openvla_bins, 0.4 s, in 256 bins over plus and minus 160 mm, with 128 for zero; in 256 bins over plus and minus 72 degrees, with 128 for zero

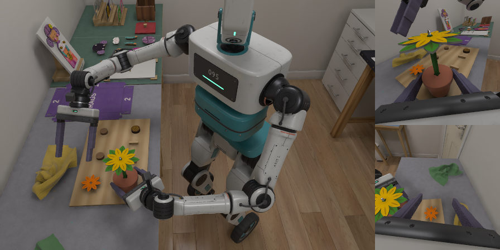R -387 104 971, -11 99 2, -99 -11 12, 98. L -230 196 1057, -61 -19 77, 74 -49 46, 91. Base. Camera 966, 0 -69 -72

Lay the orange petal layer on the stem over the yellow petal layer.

136 175 181 125 122 122 183 128 128 128 128 128 128 170 128 128 128
